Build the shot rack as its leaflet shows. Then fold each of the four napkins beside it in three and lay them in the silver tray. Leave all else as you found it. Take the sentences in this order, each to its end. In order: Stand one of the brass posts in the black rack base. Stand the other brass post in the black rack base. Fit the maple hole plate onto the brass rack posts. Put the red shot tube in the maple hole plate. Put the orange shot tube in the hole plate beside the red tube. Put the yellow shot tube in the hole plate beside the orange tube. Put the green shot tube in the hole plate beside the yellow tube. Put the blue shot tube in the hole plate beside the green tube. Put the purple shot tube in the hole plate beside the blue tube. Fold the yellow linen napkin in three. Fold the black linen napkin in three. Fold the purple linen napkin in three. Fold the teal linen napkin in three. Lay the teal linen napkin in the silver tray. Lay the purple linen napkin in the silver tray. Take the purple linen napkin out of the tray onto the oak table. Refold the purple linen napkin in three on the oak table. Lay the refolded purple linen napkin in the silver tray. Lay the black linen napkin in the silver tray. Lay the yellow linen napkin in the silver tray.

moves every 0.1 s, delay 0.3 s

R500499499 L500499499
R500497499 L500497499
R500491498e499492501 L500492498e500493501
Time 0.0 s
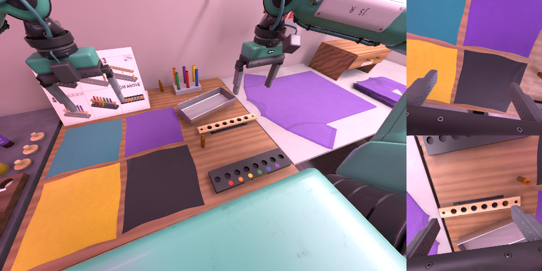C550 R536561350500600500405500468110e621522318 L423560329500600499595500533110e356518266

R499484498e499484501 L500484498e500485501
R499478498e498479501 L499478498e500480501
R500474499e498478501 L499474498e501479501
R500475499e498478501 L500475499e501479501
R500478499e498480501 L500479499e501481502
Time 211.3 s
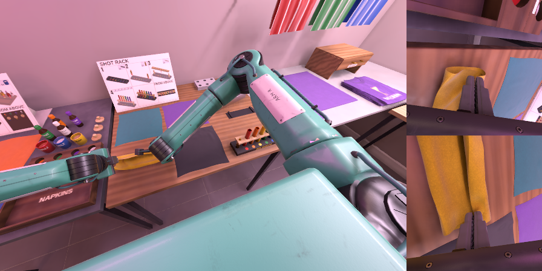C550 R448644349479582553473443577002e530550354 L393644332485582556473443577002e339557246

R501499499500500500540 L501499500500500500540
R501498499498500499540 L501498500498500500540
R501497500496500499538 L501497499496500499540
R502496500492500498500 L501496499493500497520
R501495499489500497500 L501495500490501496500
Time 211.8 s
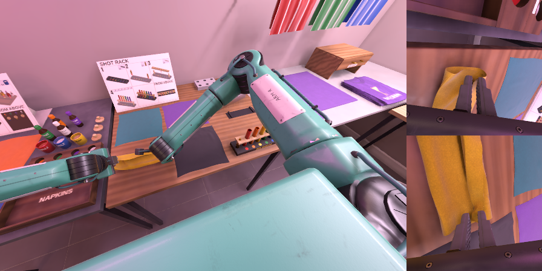C550 R448644349478582553473443578023e531550354 L393644333485582555473443578019e339557246

R500493499489499497500 L502494500489501495500e503484508
R500493500489499497500 L502493499489500495500e504485509
R501494499491500498500 L501494499491500497500e504489509
R502496499494500498500 L501496499494500498500
L501498499
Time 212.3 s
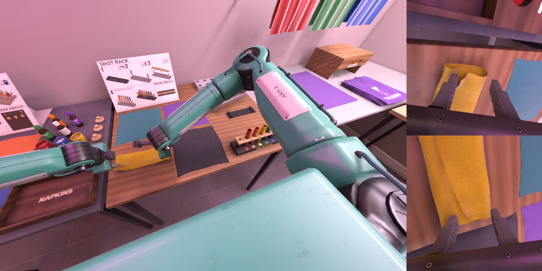C550 R447642349482591538471458586050e534547354 L393641332491591541471458586049e339551248

hold
hold
R504493499498500500484 L505492499498500499484
R510487498496500500500 L511486498496501498500
R520484496494500499500 L521483496495501497500
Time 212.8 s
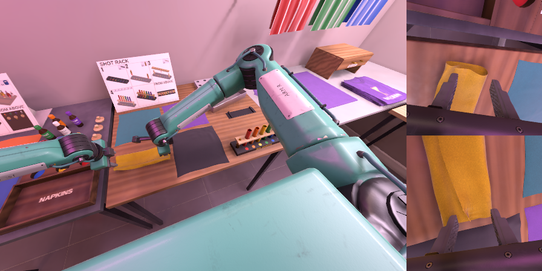C550 R448641348484594531470466589050e536546354 L393640332494594534470466589049e340548250

R530484495493500498500 L531484494493501496500
R537488495493500498500 L539489494493501496500e511492524
R541494494494501498500e536493500 L543495494494501497500e514494529
R542497494494501497500 L545498494495501497500e515498530
R542498493495501497500 L544499494496501497500e515500529
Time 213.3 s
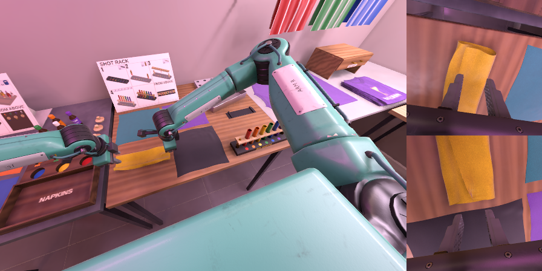C550 R457634347486597522469475592034e545543355 L403634330499597526469476592033e342545254

R543499493495501497500 L544500494496501497500e518501531
R542500494495501498500 L544500494495501498500
R542500494496501498500 L544500494495501498500
R543500494496501497500 L544500494496501497500
R542499493495501497500 L544500494496501497500
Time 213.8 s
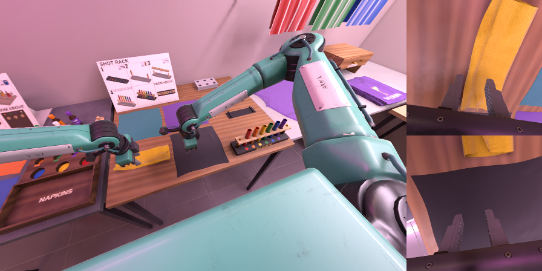C550 R477633343490599513470485594034e565539354 L424633327504598518470484594033e350543269

R541499493495501497500e538499488 L544501493496501497500e526503529
R542501494496501497500e537500486 L544502493496501497500
R541503494496501498500e537503484 L542503494496501498500
R537509495497501498500e533510486 L538509495496501499500
R532513496498500497500e529520488 L533514496497501499500
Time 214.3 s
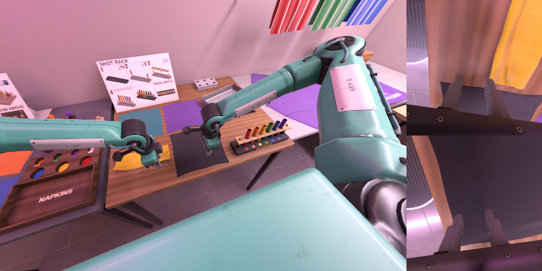C550 R502633339494600504471495596034e587540348 L450634323509599508471495596033e363544285

R523514497e520519491 L524515497
R514512498e512513494 L514513499500500500500
R505506499500500499500 L506507499
hold
hold
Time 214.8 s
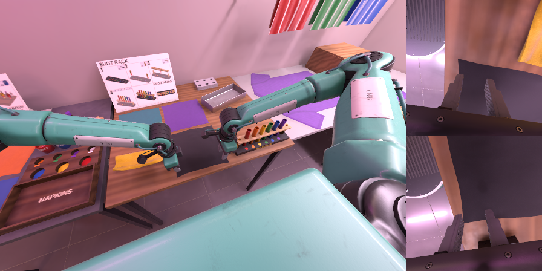C550 R519639337498600499472500596034e604546340 L467640321510599503472500596033e377549297

hold
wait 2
R499499498 L499499498
R498499498 L498499498
hold
hold
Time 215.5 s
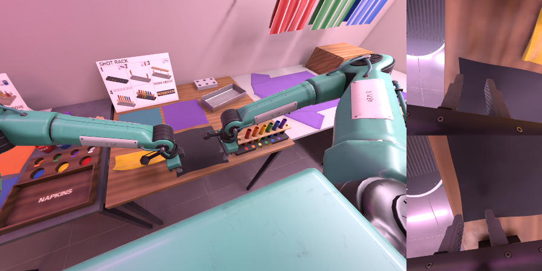C550 R520641337498600499472501596034e605547339 L469641321510599503472500596033e379551299

hold
R500501499 L499501498
R500503499 L499504498
R500506500 L499507497
R500508500 L499509497
R501510500 L499510497
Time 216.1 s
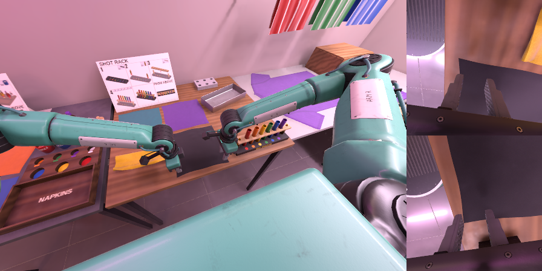C550 R520641337498600499472501596034e605547340 L468641321510599503472500596033e378551299

R501510501 L498510498
R500510500 L499510498
R499509500 L499510499
R499507499 L499508499
R500504499 L499505499
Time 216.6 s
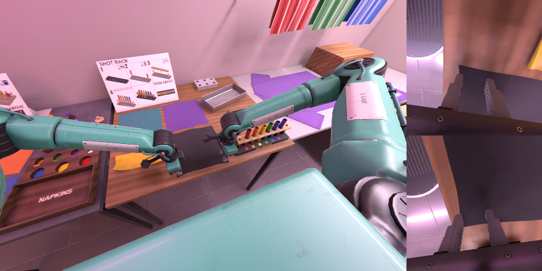C550 R520646338499600499472501596034e605550340 L468646320510599503472500596033e379554299

R500501499 L500502498
hold
hold
R499500499
R500501499e500505500
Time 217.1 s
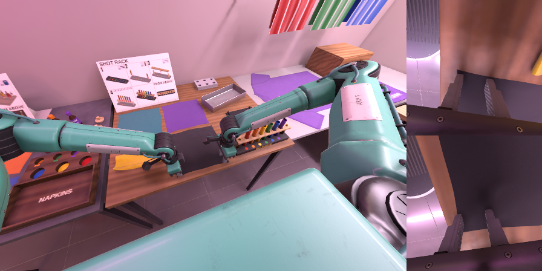C550 R520649338498600499472501596034e604552341 L468650320510599503472500596033e379556299

R500501499e500505500
Re500504500
hold
hold
R500501499500500500496 L500502499500500500496
hold
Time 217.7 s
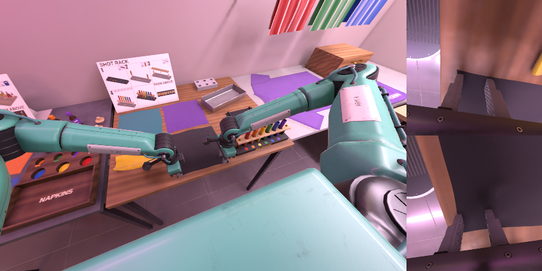C550 R520650338498600499472500596034e604554341 L468650320510599503472500596033e379557299

R500501498499501500496
L499502499500500500496
R500501498500500500496
L499502499500500500496
R500501498499500500496
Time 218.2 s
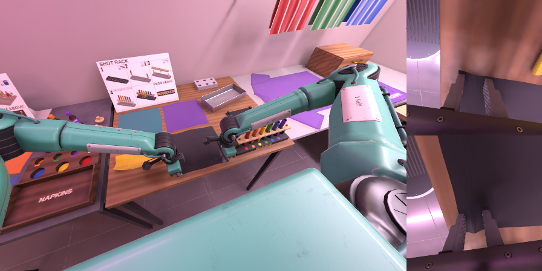C550 R520650339498600499472500596026e604553341 L468650320510599503472500596029e379556300

L499502498500500500496
R500501499500500499496
L499502498500499500496
R500501498500500500496
L499502499500500500496
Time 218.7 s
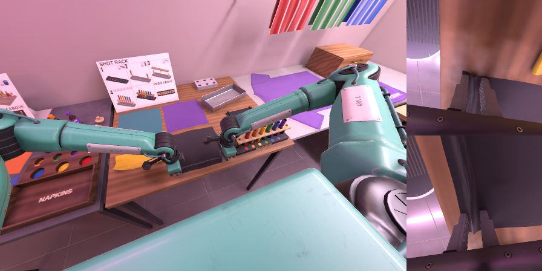C550 R520650338498600499473500596018e605553341 L468650320510599502473500596018e379556299

R500501498499500500497
L499502499500500500497
R499501499500500500497
L500502499500500500497
hold
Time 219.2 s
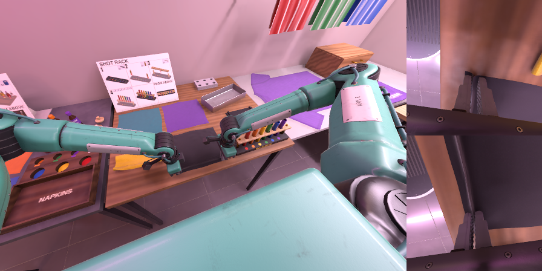C550 R520650338498600499472500596005e604553341 L468650320510599503472500596010e379556300

hold
hold
R500501499500500500505
L499502499500500499505
hold
hold
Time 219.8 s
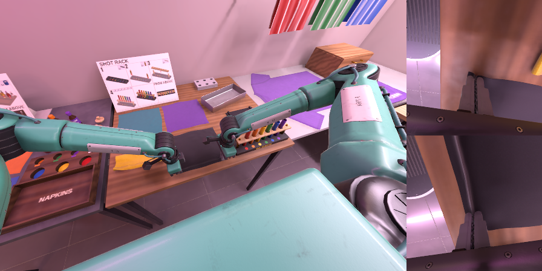C550 R520650338498600500472500596002e604553341 L468650321510599502472500596002e379556300

hold
hold
R499499499498500499500 L499500499499500500500
R499496499497500499500 L499497499498500500500
R499492500496500499500 L499492500496500499500
R500488501495500498500 L499488501495500498500
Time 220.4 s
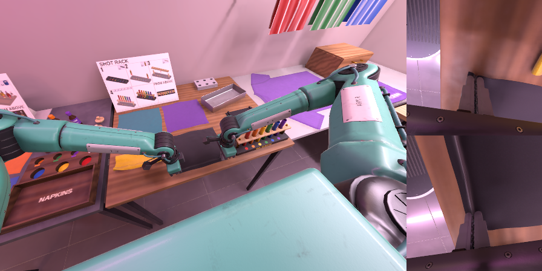C550 R520650338498600500472500596002e604554341 L468650321510599502472501596002e379557299

R499485503493500498500 L498485502493500497500
R497484505492500497500 L498484504492500497500
R497485508492500497500 L497485508492500497500
R496486510492499497500 L496487510492500498500
R496488511492499497500e489495506 L496489511491500498500
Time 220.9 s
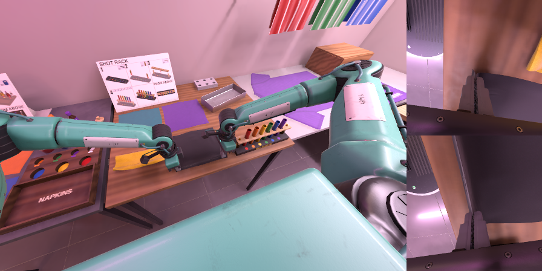C550 R520645339500600490473509596002e604551341 L467645321513599494472509596002e377555298

R495490512492500497500e487496507 L495491511491500497500
R495493513492500498500e486498507 L494493513492500497500
R495495514492500497500 L494495514492500498500
R495497514492500497500 L495498514492500498500
R495500514492500497500 L495500514492500497500
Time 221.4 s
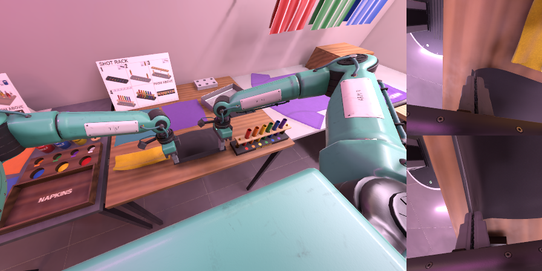C550 R518638346506596473473527592002e599548343 L465638328518595476473528592002e377556298

R495503514492500497500 L495502514492500497500
R495505514492500497500 L495505514492500498500
R495507513492500497500 L495507513492500498500
R496508512492500498500 L495509511492500497500
R497509509493500498500 L496510509493500498500
